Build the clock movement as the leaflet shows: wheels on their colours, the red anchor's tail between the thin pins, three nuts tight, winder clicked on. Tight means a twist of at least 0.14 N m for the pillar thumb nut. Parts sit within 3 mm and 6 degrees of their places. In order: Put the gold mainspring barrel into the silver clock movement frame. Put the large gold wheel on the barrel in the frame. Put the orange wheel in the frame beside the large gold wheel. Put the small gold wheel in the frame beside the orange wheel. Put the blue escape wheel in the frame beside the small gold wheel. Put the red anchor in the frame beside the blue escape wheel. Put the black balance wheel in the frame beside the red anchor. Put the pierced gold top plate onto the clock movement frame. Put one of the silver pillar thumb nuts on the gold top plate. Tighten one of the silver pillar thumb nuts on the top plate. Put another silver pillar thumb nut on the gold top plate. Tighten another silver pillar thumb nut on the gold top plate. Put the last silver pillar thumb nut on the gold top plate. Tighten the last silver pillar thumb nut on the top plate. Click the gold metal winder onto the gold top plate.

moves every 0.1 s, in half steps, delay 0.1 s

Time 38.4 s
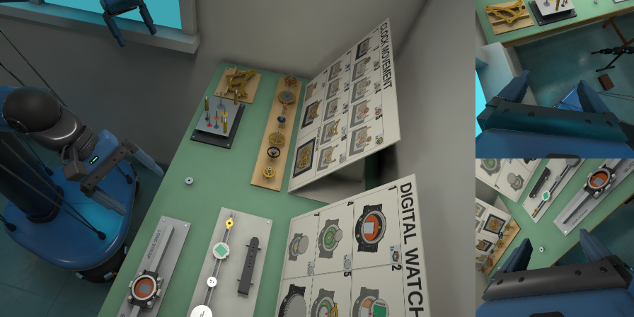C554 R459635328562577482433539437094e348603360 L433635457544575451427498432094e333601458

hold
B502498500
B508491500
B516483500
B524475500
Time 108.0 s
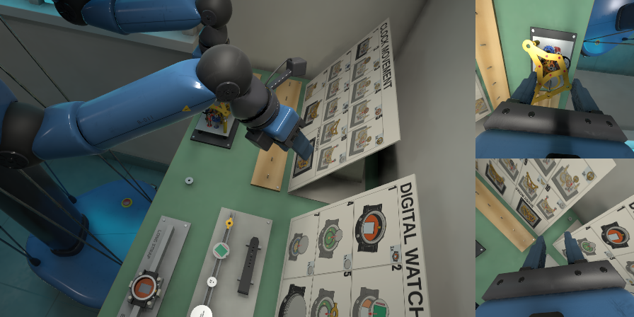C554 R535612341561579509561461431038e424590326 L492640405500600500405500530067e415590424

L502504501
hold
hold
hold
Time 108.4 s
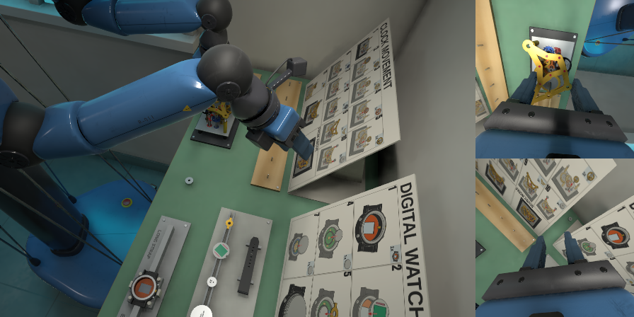C554 R535612341561579509561461431038e424590326 L492641405500600500405500530067e414590424

hold
hold
L500506500
L500512500
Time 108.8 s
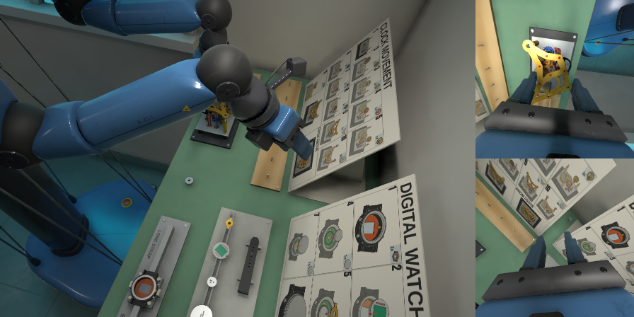C554 R535612341561579509561461431038e424590326 L492642405500600500405500530067e414590424

L499514502
L499512502
L500512500
L500514500
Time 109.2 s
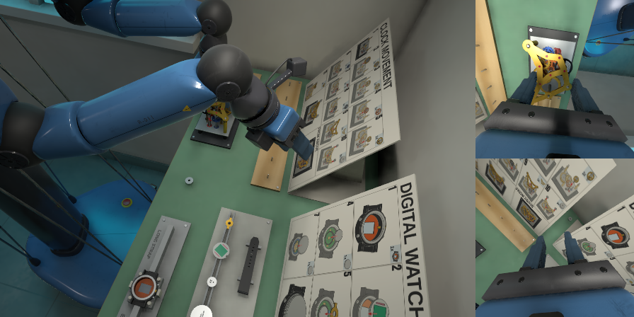C554 R535612341561579509561461431038e424590326 L492645405500600500405500530067e414590424

hold
hold
hold
L500500500500500500510
L500500500500500500509
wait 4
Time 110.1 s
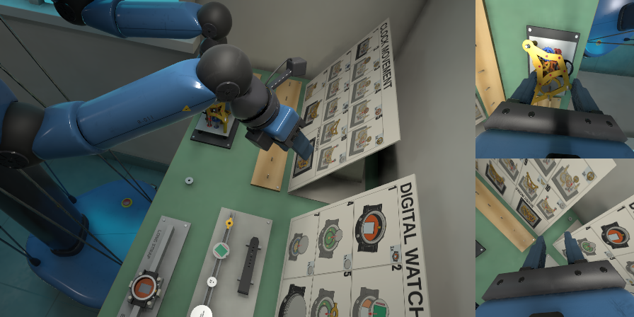C554 R535612341561579509561461431038e424590326 L492646405500600500405500530067e414590424

hold
hold
hold
hold
R500498484500504500500 L498482499
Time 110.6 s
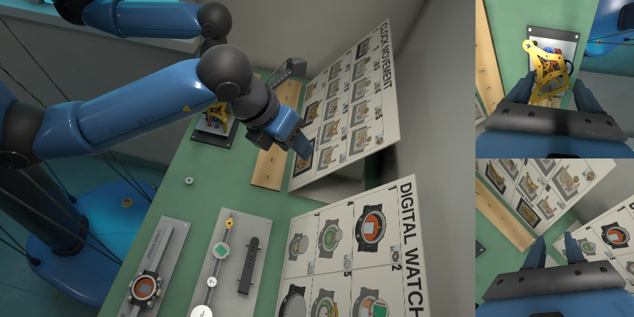C554 R535612341561579509561461431038e424590326 L492646405500600500405500530076e414590424

R502496466500506500500 L498464496500500500462
R502492443500512500500 L495450478500498497500
R504490427500518500500 L489446453496492492500
R504492430500516500500 L485466425491488485500
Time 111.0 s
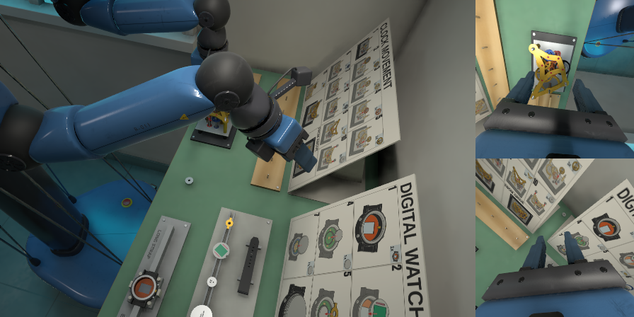C554 R536610327561579502553461425038e424590324 L490635398505600498404505526055e413591423

R502496446500512500500 L482492407488488480500
R499504469 L480504400486488479500
R500510487 L480506400485486480500
R500510497 L477506400490486490500
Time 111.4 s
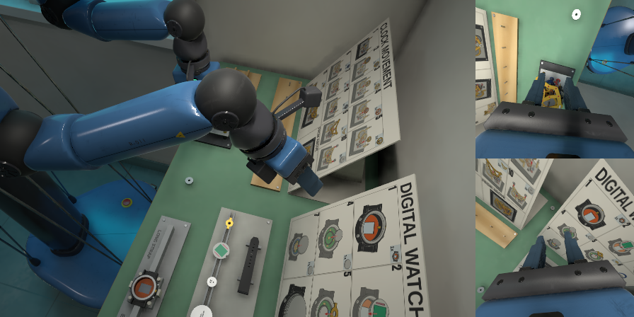C554 R536611321561579500550461423038e424590322 L487636379518598491403520517038e406592421

L475508402496486502500
L475518406505486517500
L473532415510486526500
L476552433510484526500
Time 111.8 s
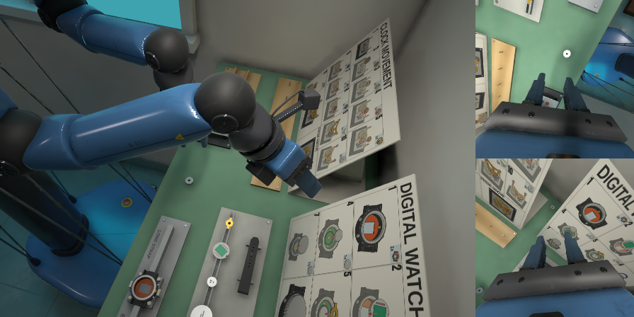C554 R536612321561579500550461423038e424590322 L480641356508600497400508505038e413589411

L483568456510486520500
L490566480504492511500
L495552496499496504500
L499536502
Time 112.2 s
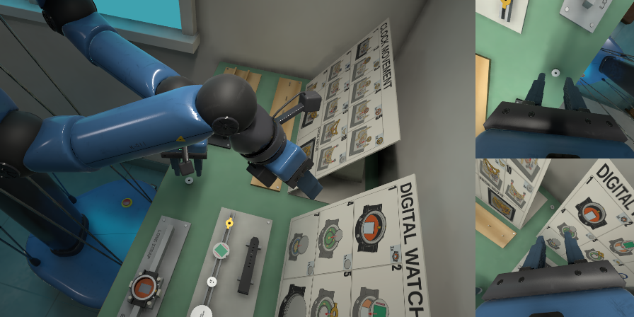C554 R536612321561579500550461423038e424590322 L479654352500600500400500499038e419585404

L499520502
R500500500 L500510500
L500506500
hold
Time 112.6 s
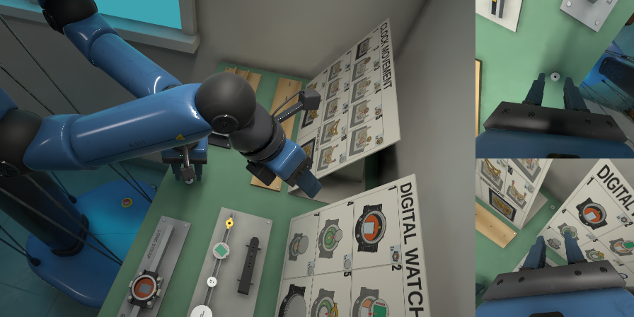C554 R536612321561579500550461423038e424590322 L479657352500600500400500499038e419585404

hold
hold
L497512500500500500491
L497526498
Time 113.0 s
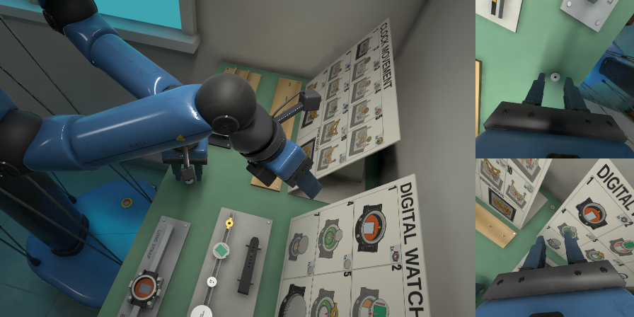C554 R536612321561579500550461423038e424590322 L478658352500600500400500499038e419585404

L497528498
L498522499
L500512500
L500504500
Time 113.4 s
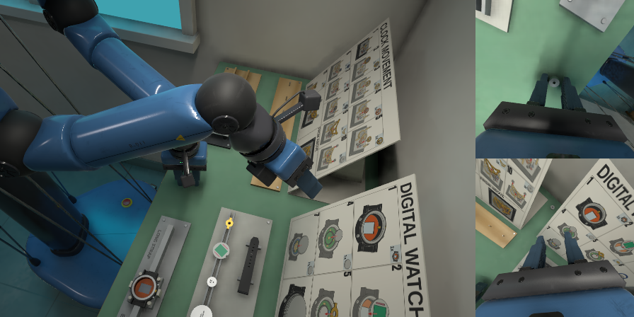C554 R536612321561579500550461423038e424590322 L478663352500600500400500499029e420585403

hold
hold
L500500500501500498471
hold
hold
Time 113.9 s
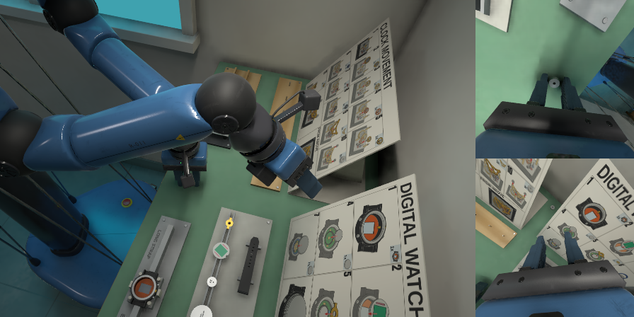C554 R536612321561579500550461423038e424590322 L478663352500600500400500499029e420585403

hold
hold
hold
hold
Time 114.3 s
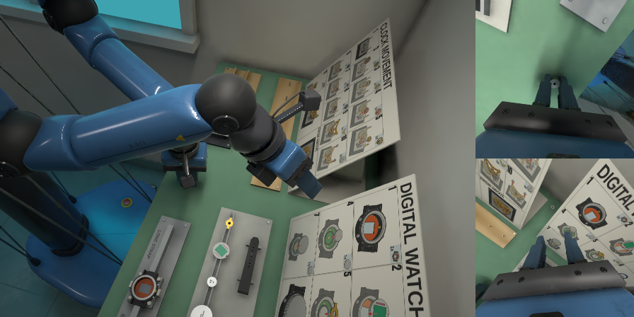C554 R536612321561579500550461423038e424590322 L478663352501600500400501499018e420585403

hold
L500484500
L500464500500496500500
L500438500498484499500
L502418504495470496500
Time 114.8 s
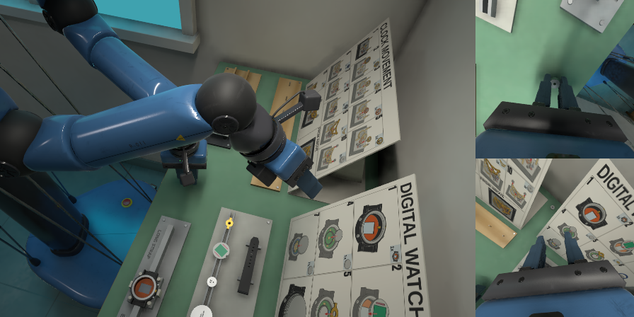C554 R536612321561579500550461423038e424590322 L478655352501600500400501494018e418586405

L513410516489454489500
L524416531485442483500
L535442556489438491500
L546468574494440501500
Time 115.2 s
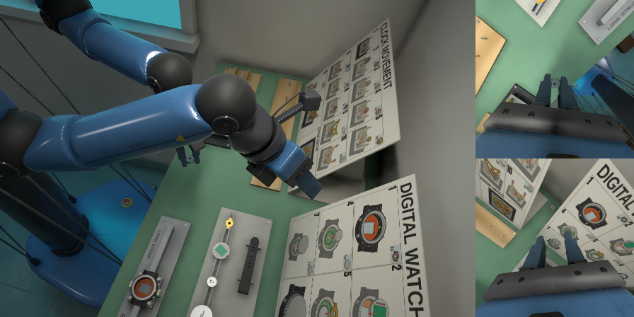C554 R536612321561579500550461423038e424590322 L482639357511599493408507460018e413589411

L550486585501444511500
L549496587506450518500
L547500583508458516500
L543500577507466511500
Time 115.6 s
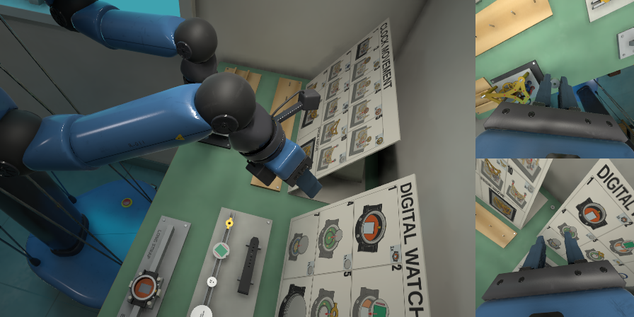C554 R536612321561579500550461423038e424590322 L494637378502600498434500425018e421587414

L533502562503476505500
L524504544502486501500
L511510524
L504514508501498498500
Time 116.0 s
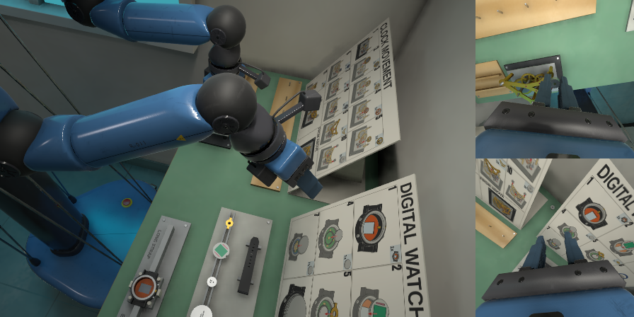C554 R536612321561579500550461423038e424590322 L499638388500600500444500417018e425586416

L500510500
L501504498
hold
hold
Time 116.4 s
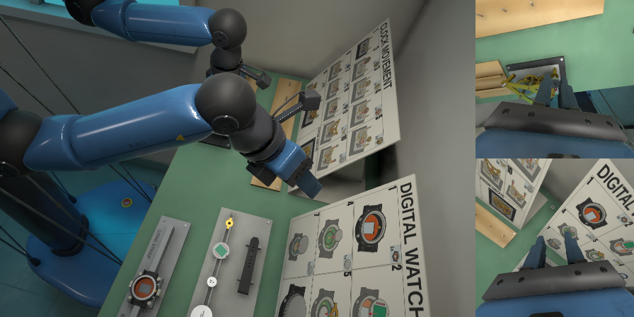C554 R536612321561579500550461423038e424590322 L499640388500600501444501417018e425586416

hold
L500504500
L501510498
L501510498
L500510500
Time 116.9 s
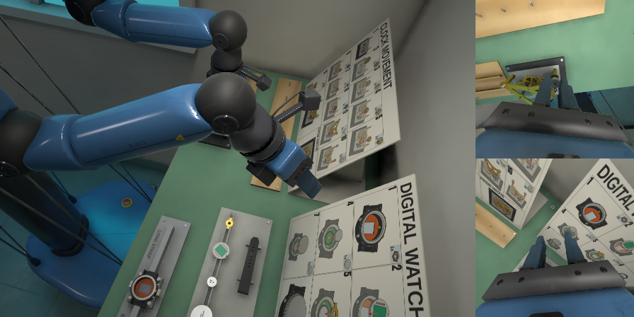C554 R536612321561579500550461423038e424590322 L500641388500600500444501417018e425586416

L500510500
L500508500
hold
hold
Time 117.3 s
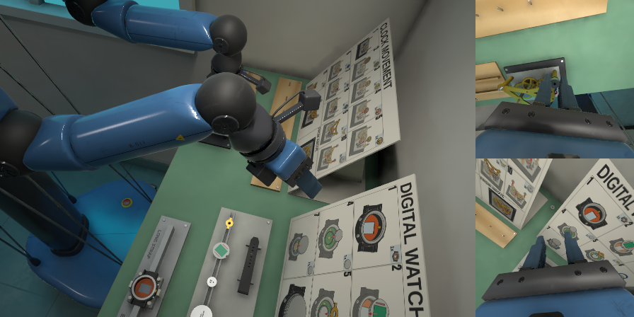C554 R536612321561579500550461423038e424590322 L500643388500600501444501417018e425586416

hold
L500502500499548502500
L498502499499596502500
L498500499500614500500
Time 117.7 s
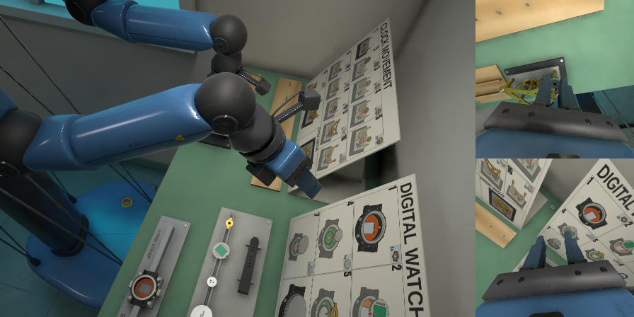C554 R536612321561579500550461423038e424590322 L500643388500600500425500433018e425586416

L498500499500616500500
L500500500500616500500
L500500500500614500500
L500500500500614500500
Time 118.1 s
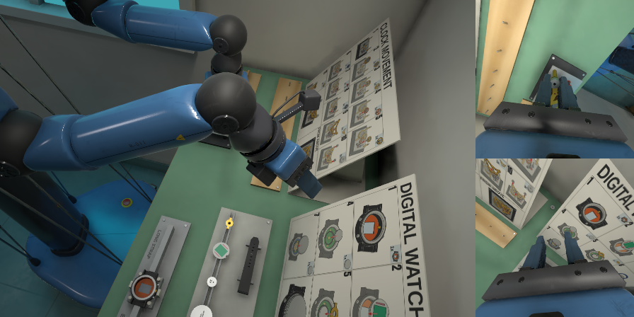C554 R536612321561579500550461423038e424590322 L499643388500600500401500515018e425586416

L500500500500614500500
L500500500500616500500
L500500500500616500500
L500500500500616500500
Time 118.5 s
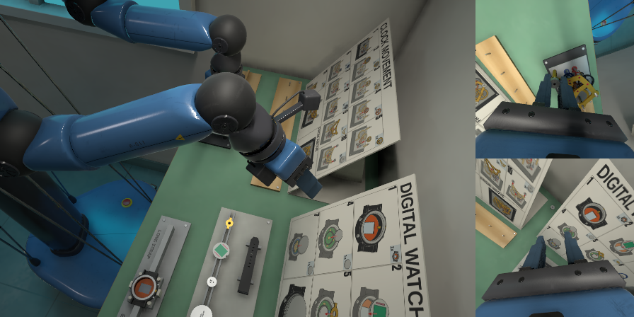C554 R536612321561579500550461423038e424590322 L499643388500600500457500590018e425586416

L500500500500616500500
L500500500500614500500
L500500500500614500500
L501500498500614500500
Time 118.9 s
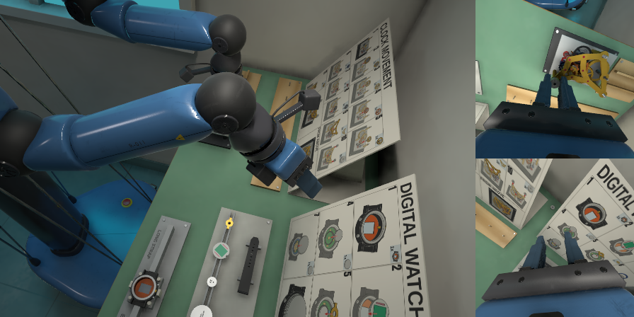C554 R536612321561579500550461423038e424590322 L499643388500600500532500595018e424586416

L501500498500614500500
L501500498500616500500
L500500500500616500500
L500500500500616500500
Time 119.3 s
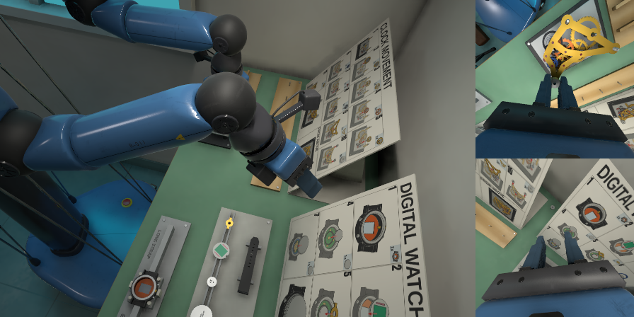C554 R536612321561579500550461423038e424590322 L499643388500600500597500526018e425586416

L500500500500614500500
L500500500500614500500
L500500500500616500500
L500500500500616500500
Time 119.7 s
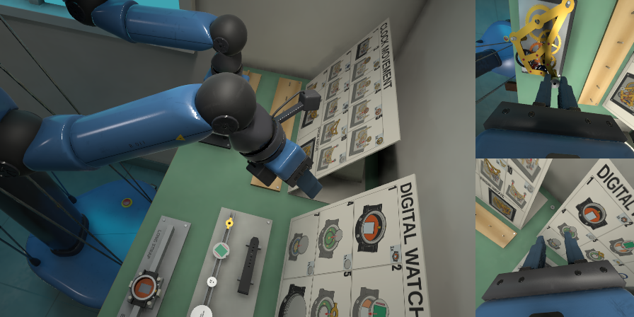C554 R536612321561579500550461423038e424590322 L499643388500600500588500452018e425586416

L501500498500614500500
L501500498500614500500
L501500498500610500510
L501500498500582500508
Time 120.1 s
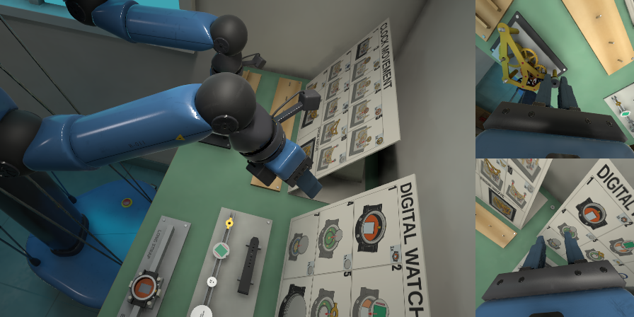C554 R536612321561579500550461423038e424590322 L500643388500600500520500402018e425586416

L500500500500550500500
L500500500498524499500
hold
L500500500500500500500
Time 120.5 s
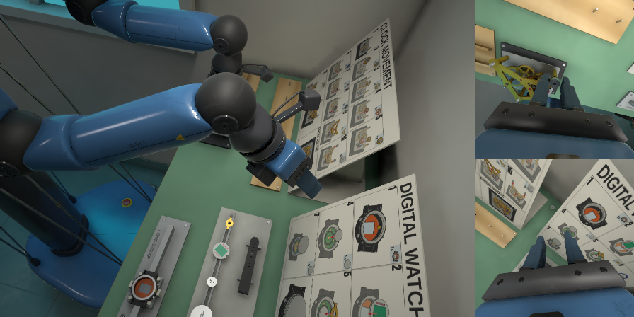C554 R536612321561579500550461423038e424590322 L500643388500600500486500401026e425586416

hold
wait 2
L498500499500454500500
L498498499500408500500
L497498500500394500500
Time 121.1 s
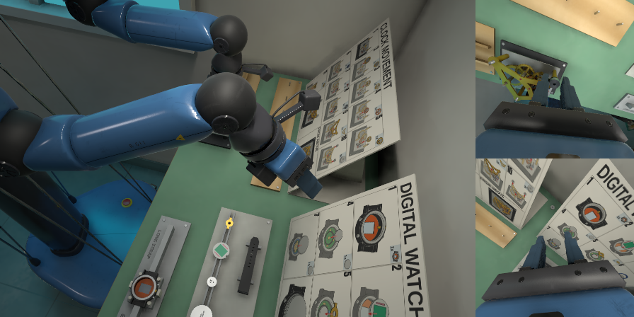C554 R536612321561579500550461423038e424590322 L500643388500600500510500401026e425586416

L499498502500392500500
L500500500500392500500
L500500500500392500500
L500500500500392500500
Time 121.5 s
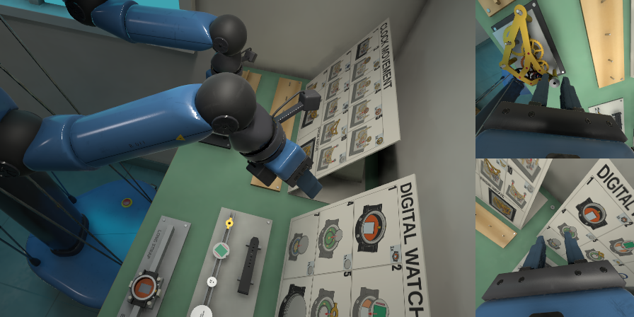C554 R536612321561579500550461423038e424590322 L499643388500600500580500440026e425586416

L500498500500392500500
L500498500500392500500
L500500500500392500500
L500500500500392500500
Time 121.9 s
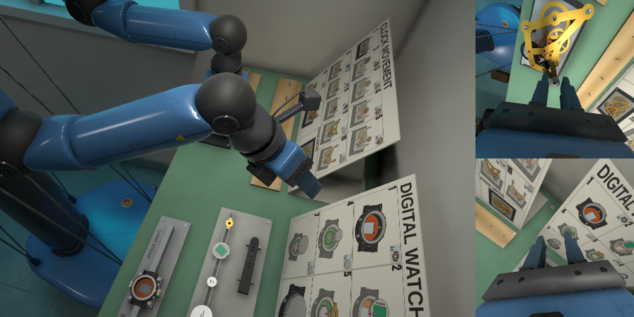C554 R536612321561579500550461423038e424590322 L500643388500600500598500518026e425586416

L500498500500392500500
L498498499500392500500
L498500499500392500500
L499500502500392500500
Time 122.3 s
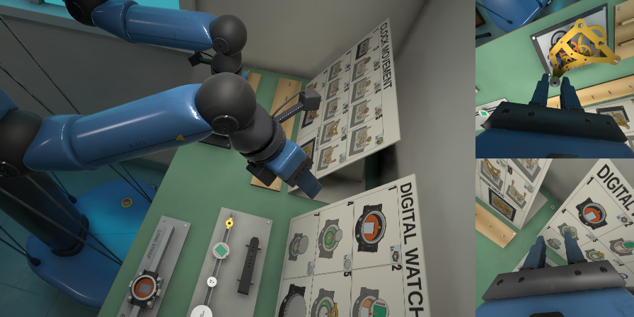C554 R536612321561579500550461423038e424590322 L499643388500600500554500584026e425586416

L500500500500392500500
L500500500500392500500
L500500500498392499500
L500498500498392499500
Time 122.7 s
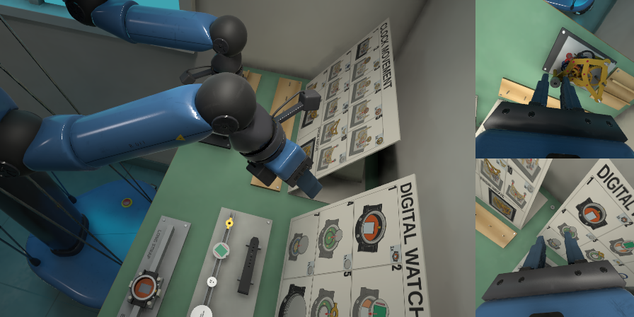C554 R536612321561579500550461423038e424590322 L500643388500600501475499597026e425586416

L499498502500392500500
L500500500500392500500
L500500500500392500500
L500500500500392500500
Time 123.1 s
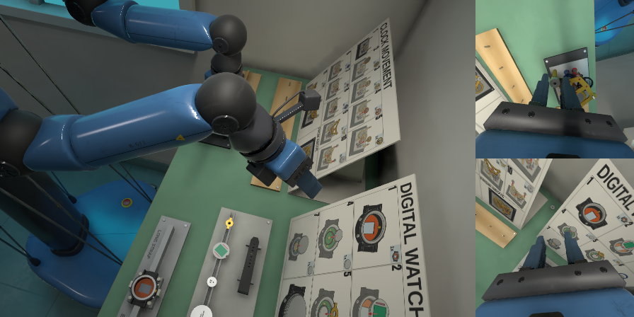C554 R536612321561579500550461423038e424590322 L500643388500600500407500538026e425586416

L500500500500392500500
L500498500500390500500
L498498499498396499474
L498500499498422499500
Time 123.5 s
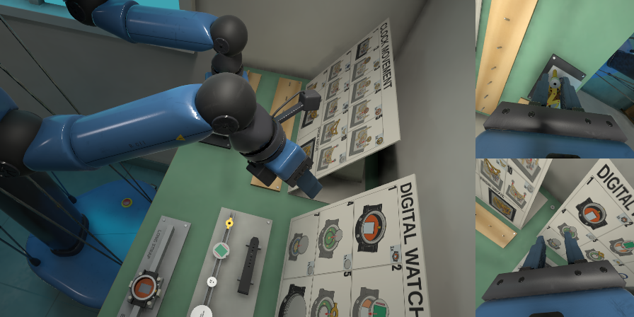C554 R536612321561579500550461423038e424590322 L500643388500600500405500467026e425586416

L499500502500452500500
L500500500500478500500
hold
L500498500500500500500
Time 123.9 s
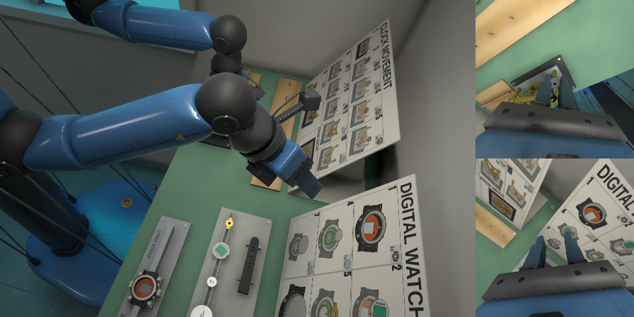C554 R536612321561579500550461423038e424590322 L500643388500600500420500440018e425586416

hold
hold
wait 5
L500498500500546500500
L500498500500592500500
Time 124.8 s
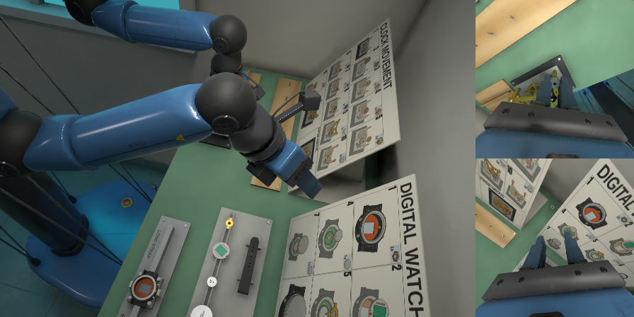C554 R536612321561579500550461423038e424590322 L499643388500600500408500460018e425586416

L500498500500606500500
L500498500500608500500
L500498500500608500500
L500498500500608500500
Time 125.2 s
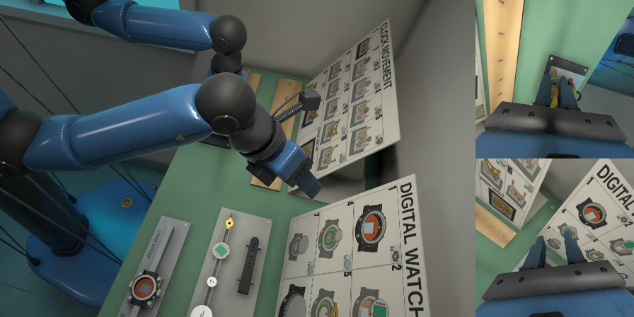C554 R536612321561579500550461423038e424590322 L499643388500600500408500540018e425586416

L501498498500608500500
L501498498500608500500
L501498498500608500500
L501498498500608500500
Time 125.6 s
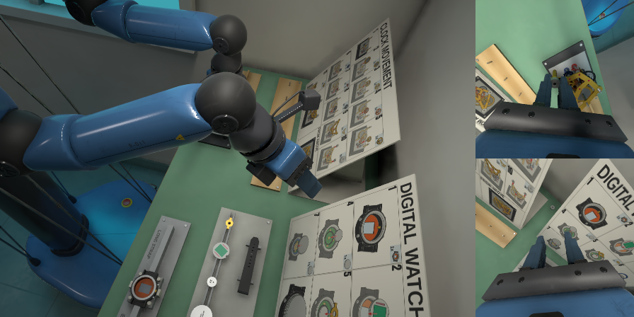C554 R536612321561579500550461423038e424590322 L499643388500600500457500590018e425586416

L501498498500608500500
L501498498500610500500
L501498498498610499500
L501498498498608499500
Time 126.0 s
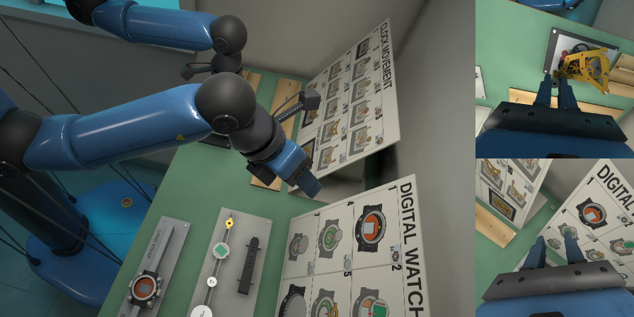C554 R536612321561579500550461423038e424590322 L499643388500600500547500588018e425586416

L501498498500608500500
L501498498500608500500
L502498497500608500500
L502498497500608500500
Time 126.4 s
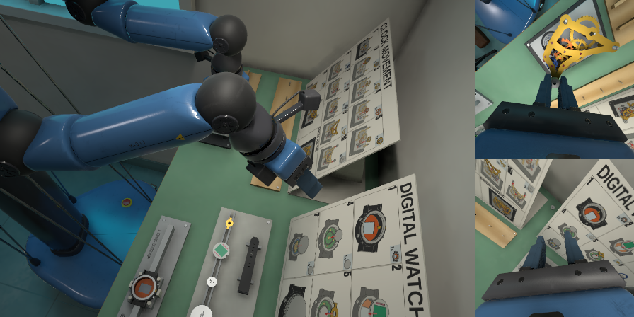C554 R536612321561579500550461423038e424590322 L499643388500600500593500536018e425586416

L501498496498610499500
L500498497498610499500
L500498497500608500500
L500498497500608500500
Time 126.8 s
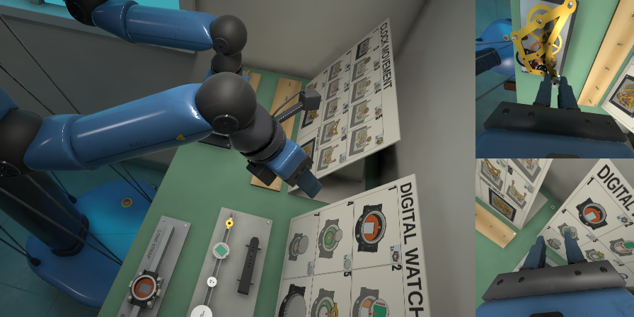C554 R536612321561579500550461423038e424590322 L499643388500600500584500446018e425586416

L500498497500608500500
L500498497500608500500
L500498497500608500500
L500498497500604500510
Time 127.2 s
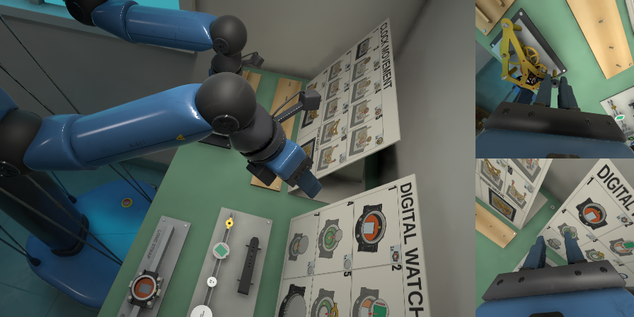C554 R536612321561579500550461423038e424590322 L500643388500600500518500402018e425586416

L500498497499578502509
L500498497500548500500
L498498499500522500500
L497500500500508500500
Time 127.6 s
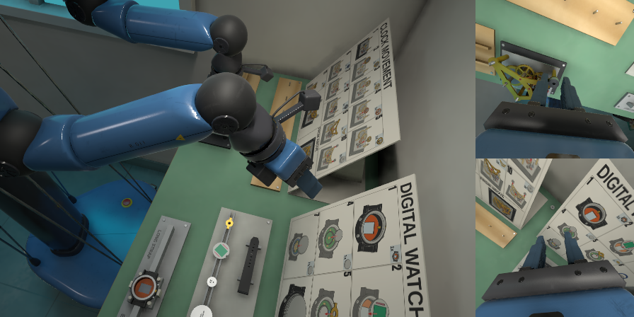C554 R536612321561579500550461423038e424590322 L500643387500600500487500401028e425586416

hold
hold
hold
hold
hold
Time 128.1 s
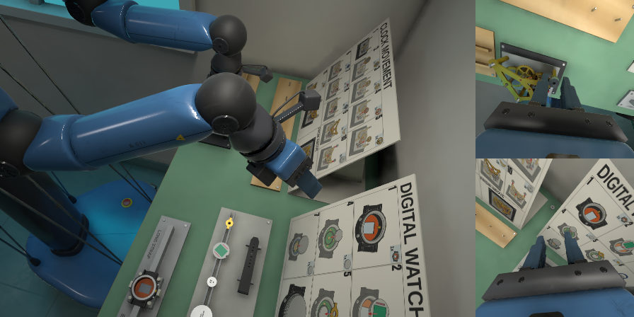C554 R536612321561579500550461423038e424590322 L499643388500600500486500401027e425586416

hold
L500498500500454500500
L500498500500408500500
L500500500500394500500
L500500500500392500500
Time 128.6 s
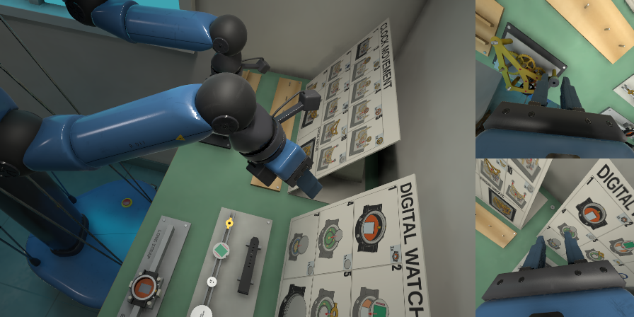C554 R536612321561579500550461423038e424590322 L499643388500600500539500408027e425586416

L500500500500392500500
L500498500500392500500
L500498500500390500500
L500500500500392500500
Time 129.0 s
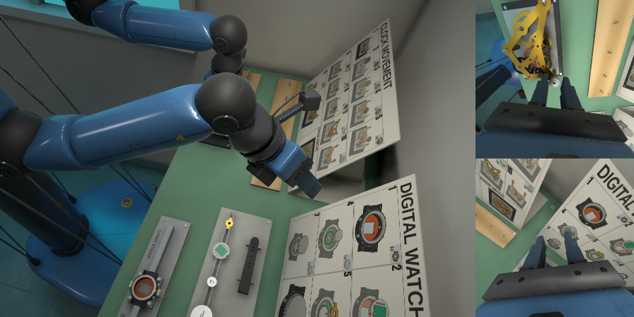C554 R536612321561579500550461423038e424590322 L500643388500600500594500467027e425586416

L500500500500392500500
L500500500500392500500
L500498500500392500500
L499498502500392500500
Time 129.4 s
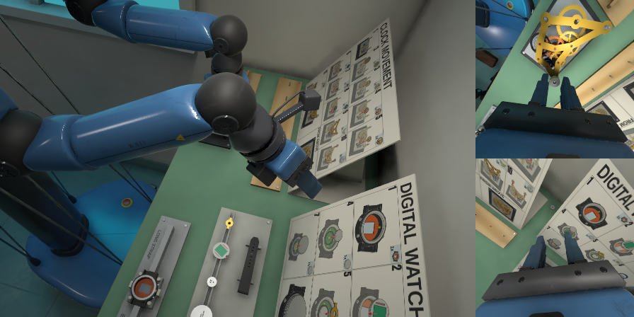C554 R536612321561579500550461423038e424590322 L500643388500600500583500555027e425586416

L499500502500392500500
L500500500500392500500
L500500500500392500500
L498500499500392500500
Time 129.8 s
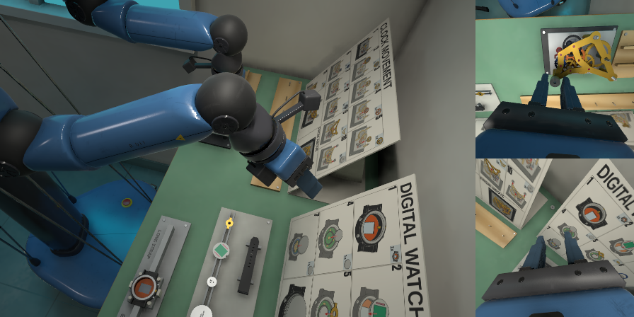C554 R536612321561579500550461423038e424590322 L500643388500600500516500599027e425586416

L498500499500392500500
L500498500500392500500
L500498500500392500500
L500500500500392500500
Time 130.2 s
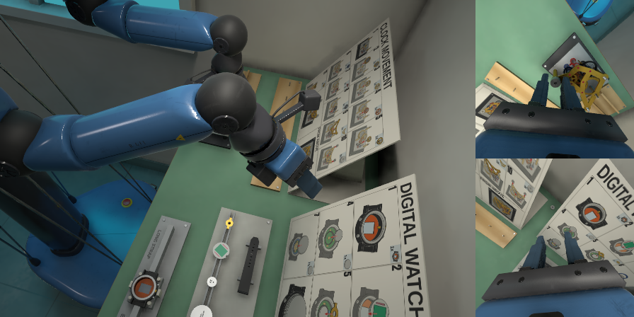C554 R536612321561579500550461423038e424590322 L500643388500600500446500584027e425586416

L500500500500392500500
L500500500498392499500
L499500502500392500500
L499500502500392500500
